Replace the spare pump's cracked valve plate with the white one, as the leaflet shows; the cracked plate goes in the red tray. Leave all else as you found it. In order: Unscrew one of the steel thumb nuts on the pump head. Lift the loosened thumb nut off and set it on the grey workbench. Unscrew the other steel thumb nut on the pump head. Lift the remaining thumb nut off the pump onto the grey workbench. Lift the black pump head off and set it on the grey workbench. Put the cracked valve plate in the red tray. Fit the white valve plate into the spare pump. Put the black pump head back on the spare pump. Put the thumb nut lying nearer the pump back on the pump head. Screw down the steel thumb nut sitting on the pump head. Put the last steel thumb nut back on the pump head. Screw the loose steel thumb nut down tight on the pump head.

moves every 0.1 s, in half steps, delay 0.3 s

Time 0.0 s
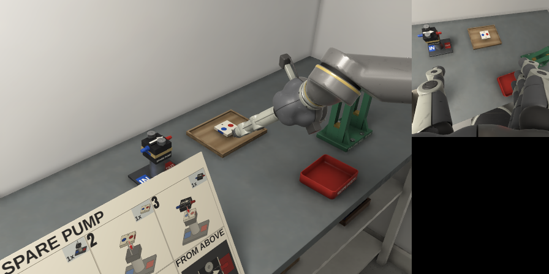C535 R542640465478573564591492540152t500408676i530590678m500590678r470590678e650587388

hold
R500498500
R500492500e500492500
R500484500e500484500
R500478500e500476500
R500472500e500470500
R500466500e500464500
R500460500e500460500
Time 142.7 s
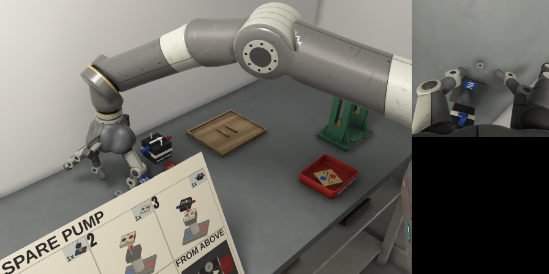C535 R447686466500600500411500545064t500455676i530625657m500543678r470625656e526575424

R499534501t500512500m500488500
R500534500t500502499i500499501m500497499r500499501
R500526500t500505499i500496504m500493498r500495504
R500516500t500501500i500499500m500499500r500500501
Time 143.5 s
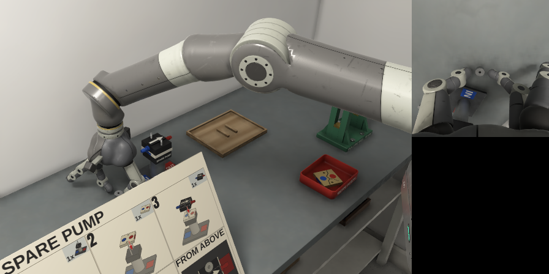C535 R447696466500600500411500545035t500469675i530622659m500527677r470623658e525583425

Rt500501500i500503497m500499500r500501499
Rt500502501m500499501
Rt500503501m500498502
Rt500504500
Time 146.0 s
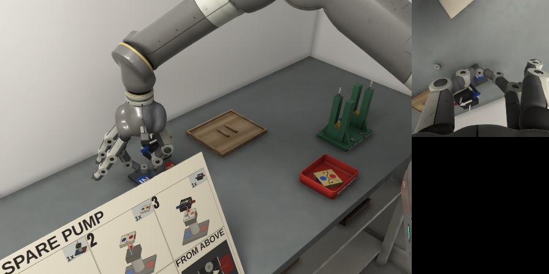C535 R469665459499600501404499471016t500478676i530606671m500517678r470601673e545537422

R537454516500418497500
R503482547498414496500
R473504570500410497500
R456518582500408497500e485566584
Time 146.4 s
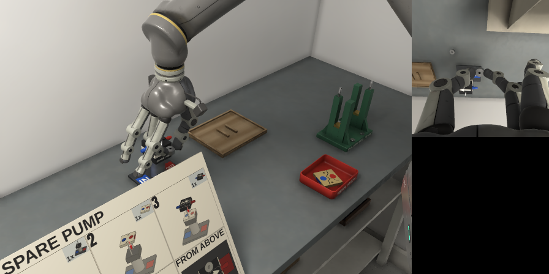C535 R484650456498600501437500422016t500478676i530606671m500517678r470600674e560524423

R451522588501404499500e494586606
R452522590500408500500e501598608
R455520584500416500500e499602589
R462516571501428501500e495590564
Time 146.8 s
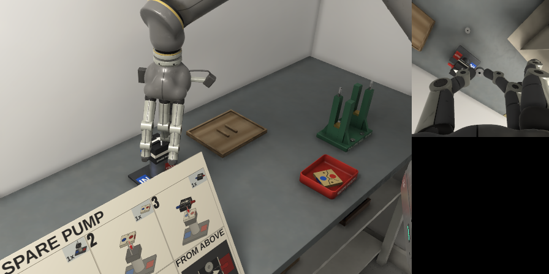C535 R478651471501600500503500400016t500478676i530606671m500517678r470600674e558538441

R471512549501446501500e494570538
R484508529501468501500e500548527
R493504513501486501500e503522514
Re504504504
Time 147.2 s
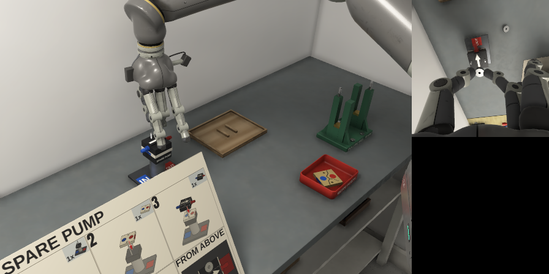C535 R469655489501600500559499420016t500478676i530606671m500517678r470600674e557558456

hold
R500500497501502501500
hold
hold
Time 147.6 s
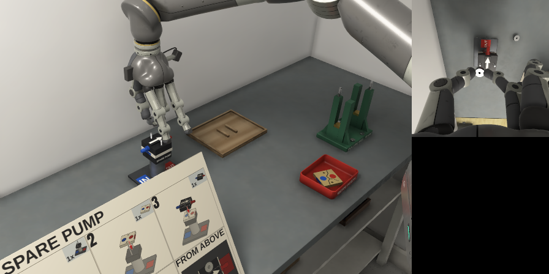C535 R467655491500600500567500426016t500478676i530606671m500517678r470600674e557562458

R500508500
R500516500
R501522499
R501524499
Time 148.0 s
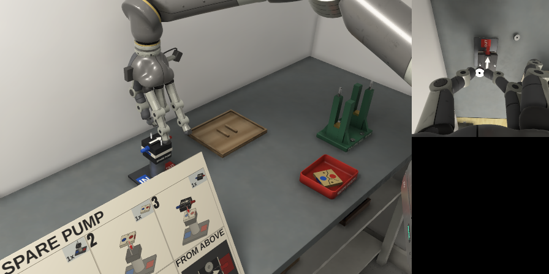C535 R467656491499600501567501426016t500478676i530606671m500517678r470600674e557561458

R500524500
R500520500
R500514500
R500508500
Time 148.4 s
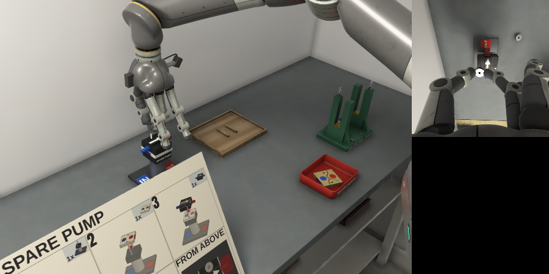C535 R468661491500600501567501426016t500478676i530606671m500517678r470600674e557564459

R500502500
hold
hold
hold
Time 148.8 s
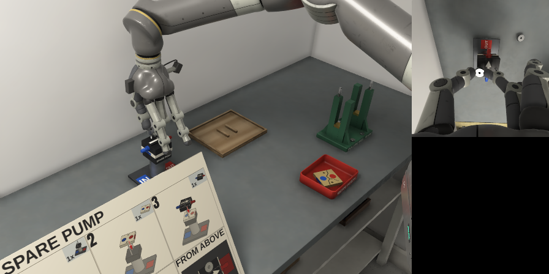C535 R467663491500600501567501426016t500478676i530606671m500517678r470600674e557565459

R500504500
R500510500
R500510500
R500506500500508500500
R500502500500544500500
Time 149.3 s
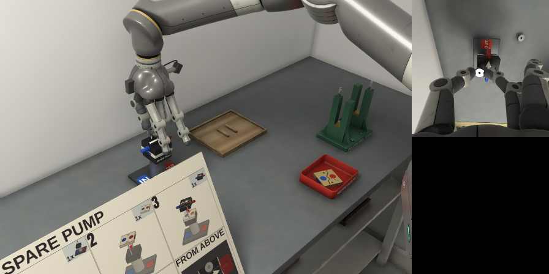C535 R468664491500600501567501426016t500478676i530606671m500517678r470600674e557565459

R500500500499580499500
R500500500499596499500e479482472
R499500499500598500500
R499498499500600500500
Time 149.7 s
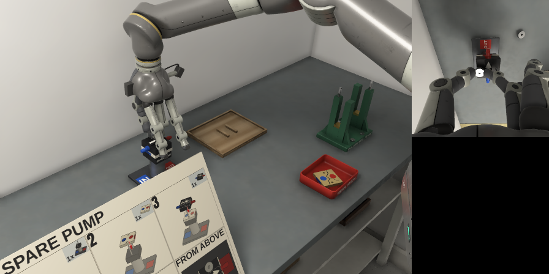C535 R467665491500600500548500412016t500478676i530606671m500517678r470600674e555565458

R499500501500600500500
R499500501500598500500
R500498500500598500500
R500500500500600500500
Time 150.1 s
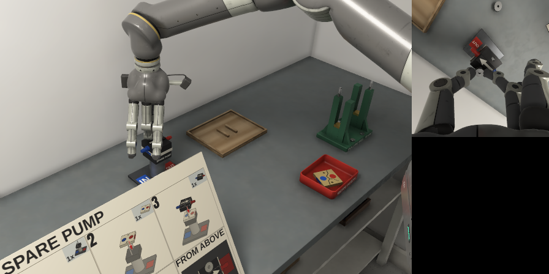C535 R467665491500600500473500404016t500478676i530606671m500517678r470600674e551562454

R499500501500600500500
R499498501500598500500
R500500500500598500500
R500500500501600501500
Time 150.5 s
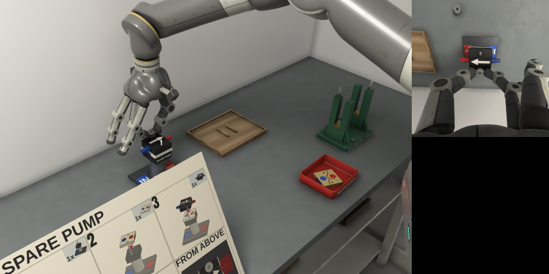C535 R467666491500600500414500449016t500478676i530606671m500517678r470600674e549561451

R501500501501602501500
R501500501500602500500
R500500503499602501500
R501498501499604501500
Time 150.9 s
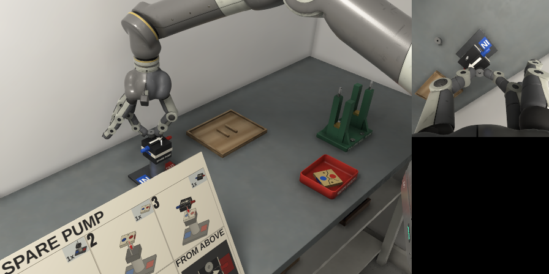C535 R467666492500600500403500524016t500478676i530606671m500517678r470600674e547559447

R501498501500604500500
R500500500500604500500e490498488
R501500501500604500500
R501500501500604500500
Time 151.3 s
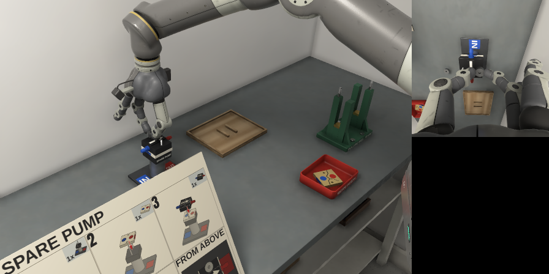C535 R467665492500600500449500586016t500478676i530606671m500517678r470600674e544558443

R500500500500604500500
R501498499500604500500
R503498500500604500500
R501500499500604500500
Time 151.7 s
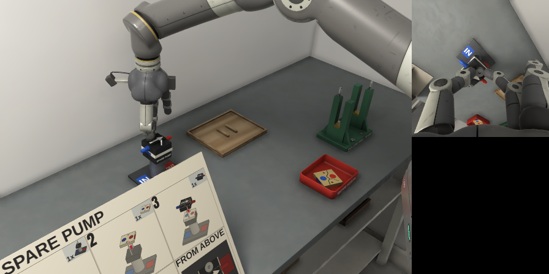C535 R467666492500600500527500596016t500478676i530606671m500517678r470600674e541558440

R501500499500602500500
R501500499500602500500e489500482
R501500499501604499500
R500498500501604499500
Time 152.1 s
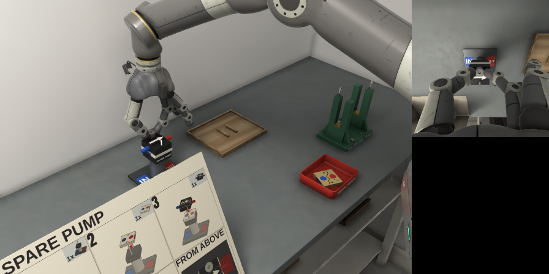C535 R467666492500600500588500547016t500478676i530606671m500517678r470600674e538558435

R500500500500604500500
R500500500500606500500
R499498499500602500500
R499498499500576500500
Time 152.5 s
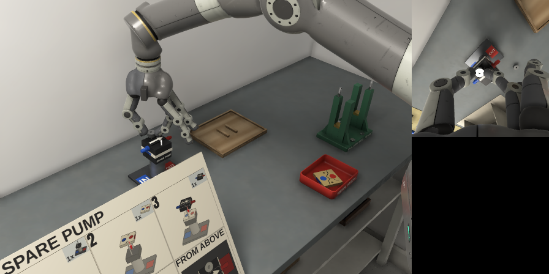C535 R467666492500600500595500469016t500478676i530606671m500517678r470600674e535559430

R500500500500548500500
R501500501501534499500e488510483
R503500500501532499500e475522463
R501500499500534500500e463540449
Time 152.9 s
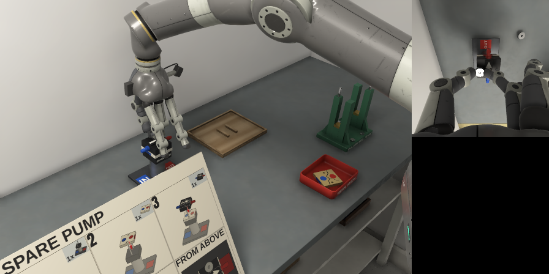C535 R467666491500600500556500417016t500478676i530606671m500517678r470600674e532561426

R503500500500534500500e458556445
R500500500500524500500e470548459
hold
R500498500500502500500
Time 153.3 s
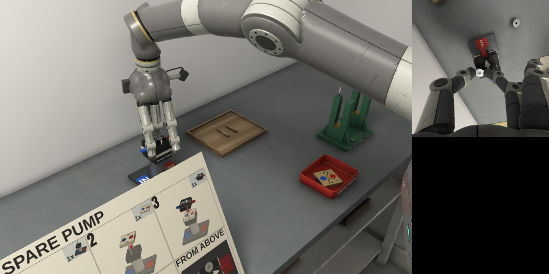C535 R467666491500600500532500405016t500478676i530606671m500517678r470600674e525569416

hold
hold
Rt500503499i500502499m500496499e498506493
R501496501500494500500t500501500i500501500m500500501
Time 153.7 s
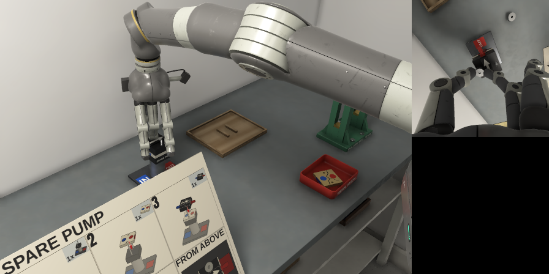C535 R467665491500600500524500403016t500478676i530606671m500517678r470600674e524571414

R500494500500456500500t500498500m500501500
R500494500500416500500t500497500m500502499
R501494501500398500500t500496500m500503499
R501494501500396500500
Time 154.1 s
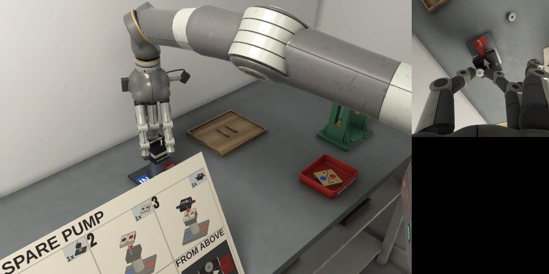C535 R467665491500600500531500405018t500478676i530607671m500519679r470600674e524571414

R501496501500394500500t500499500i500505497m500503500r500506497
R500498500500392500500i500512492r500514491
R500498500500392500500t500501500i500510493r500518488
R500498500500392500500i500507495r500515489
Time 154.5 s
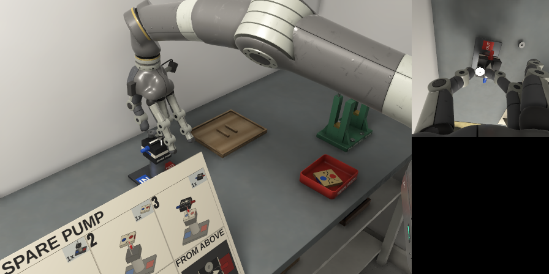C535 R467664492500600500589500454024t500474676i530606672m500521678r470600674e527565418

R501500501500392500500i500506495r500510493
R500500500500390500500i500505495r500507495
R499500501500390500500r500505496
R499498501500392500500i500505496
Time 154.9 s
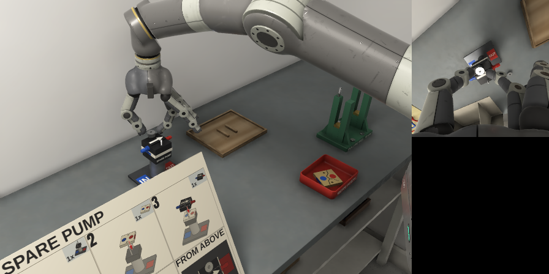C535 R467664492500600500594500535025t500475676i530616664m500523678r470618662e530561423

R500500500499392499500i500504496
R500500500500392500500i500504497r500503497
R500500500500394500500i500506495
R500498500500396500500
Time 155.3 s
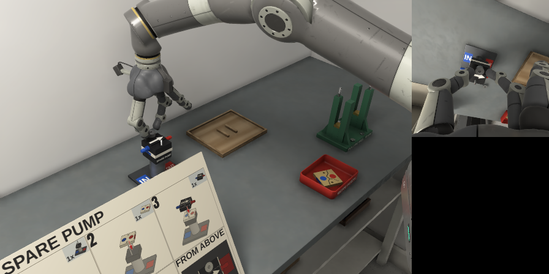C535 R467664492500600500535500594024t500475676i530618663m500523678r470622659e534559428

R499500499500396500500
R499500499500396500500
R500500500500396500500
R500498500500396500500
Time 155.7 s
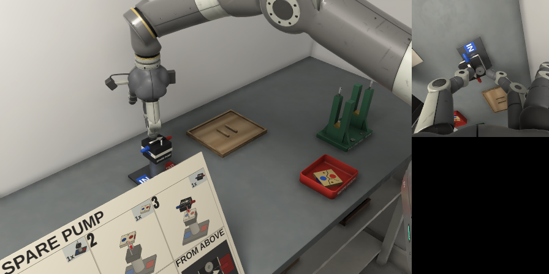C535 R467664492500600500455500590024t500475676i530624658m500523678r470622659e537557433

R500500500500396500500
R500500500500396500500
R499500499501396499500
R501498499501398499500
